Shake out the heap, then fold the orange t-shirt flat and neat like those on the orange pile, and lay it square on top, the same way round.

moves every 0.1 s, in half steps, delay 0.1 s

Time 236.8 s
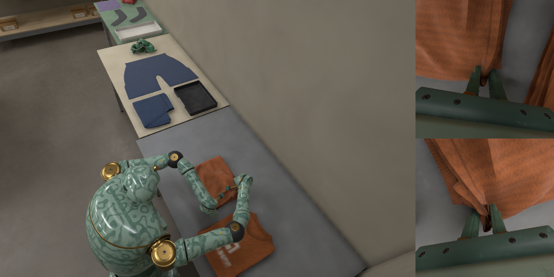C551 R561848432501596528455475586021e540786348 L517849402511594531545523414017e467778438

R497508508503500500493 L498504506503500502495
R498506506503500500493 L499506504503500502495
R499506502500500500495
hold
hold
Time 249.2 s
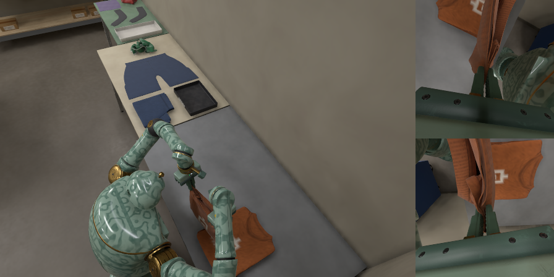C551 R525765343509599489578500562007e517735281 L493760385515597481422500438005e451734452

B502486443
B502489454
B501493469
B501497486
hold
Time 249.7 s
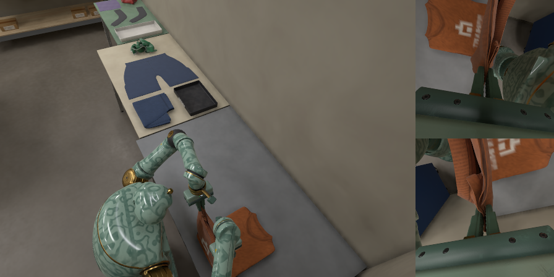C551 R526765316506599488589500546007e506735256 L502760362511597479411500454005e473734437

hold
hold
hold
hold
hold
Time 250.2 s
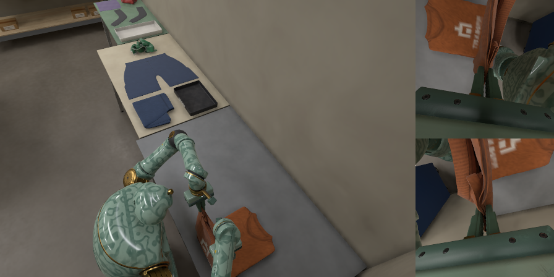C551 R526765315506599488589500546007e506735256 L502760362511597478411500454005e474734437

hold
hold
hold
hold
hold
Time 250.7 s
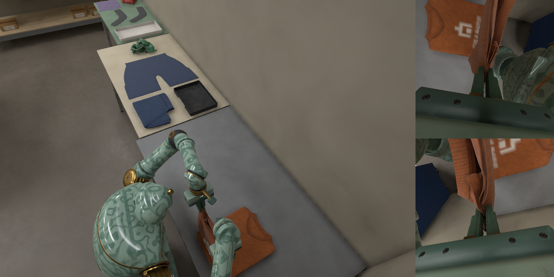C551 R526765315506599488589500546007e506735256 L502760362511597478411500454005e474734437

hold
hold
hold
hold
hold
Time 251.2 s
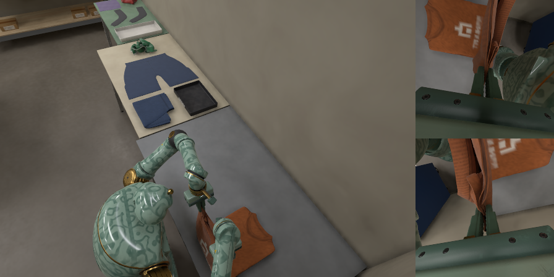C551 R526765316506599488589500546007e506735256 L502760362511597478411500454005e474734437

hold
hold
hold
hold
hold
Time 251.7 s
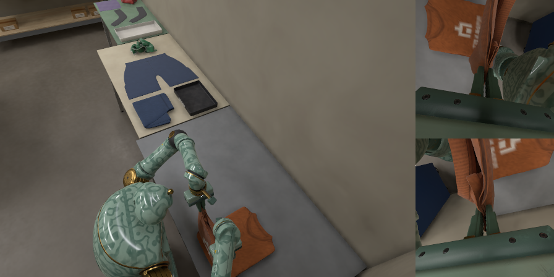C551 R526765316506599488589500546007e506735256 L502760362511597478411500454005e474734437

hold
hold
hold
hold
hold
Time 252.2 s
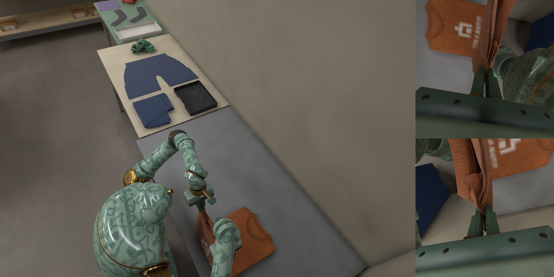C551 R526765316506599488589500546007e506735256 L502760362511597478411500454005e474734437

hold
hold
hold
hold
hold
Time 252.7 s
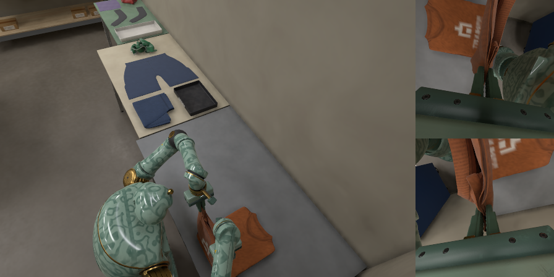C551 R526765316506599488589500546007e506735256 L502760362511597478411500454005e474734437

hold
hold
hold
hold
hold
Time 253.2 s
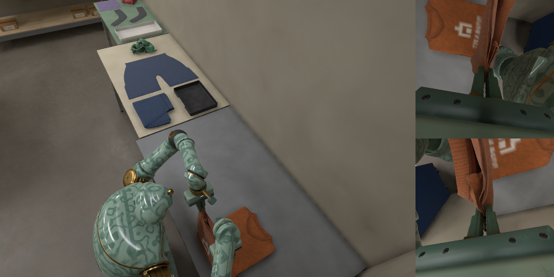C551 R526765316506599488589500546007e506735256 L502760362511597478411500454005e474734437

hold
hold
hold
hold
hold
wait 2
